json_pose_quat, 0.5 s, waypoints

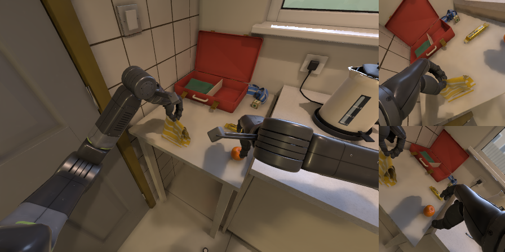R 456 -58 982, 24 1 -97, 97 5 24, 70, tips 15 5 125, 23 89 126, 6 89 125, -10 40 66, -21 39 60. L 556 188 949, 1 0 -100, -93 36 -2, 0, tips 16 -43 122, 23 -56 125, 7 -55 124, -10 -43 56, -22 -42 51. Base. Head 13 38. Camera 120 20 1337, 71 18 -68, 23 -97 -2
{"right": {"position": [0.456, -0.058, 0.982], "rotation": [0.082, 0.684, 0.720, 0.088], "gripper": 0.070, "thumb": [0.015, 0.005, 0.125], "index": [0.023, 0.089, 0.126], "middle": [0.006, 0.089, 0.125], "ring": [-0.010, 0.040, 0.066], "little": [-0.021, 0.039, 0.060]}, "left": {"position": [0.556, 0.188, 0.949], "rotation": [0.005, -0.566, 0.825, -0.006], "gripper": 0.000, "thumb": [0.016, -0.043, 0.122], "index": [0.023, -0.056, 0.125], "middle": [0.007, -0.055, 0.124], "ring": [-0.010, -0.043, 0.056], "little": [-0.022, -0.042, 0.051]}, "base": [0.000, 0.000, 0.000], "head": [0.229, 0.663]}

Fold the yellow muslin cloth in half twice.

{"right": {"position": [0.455, -0.057, 0.982], "rotation": [0.081, 0.684, 0.720, 0.088], "middle": [0.006, 0.090, 0.125], "ring": [-0.010, 0.040, 0.065]}, "left": {"position": [0.556, 0.188, 0.941], "rotation": [0.005, -0.566, 0.824, -0.009], "thumb": [0.017, -0.054, 0.118], "index": [0.022, -0.050, 0.122], "middle": [0.006, -0.050, 0.122], "ring": [-0.010, -0.042, 0.056], "little": [-0.021, -0.041, 0.052]}, "head": [0.228, 0.666]}
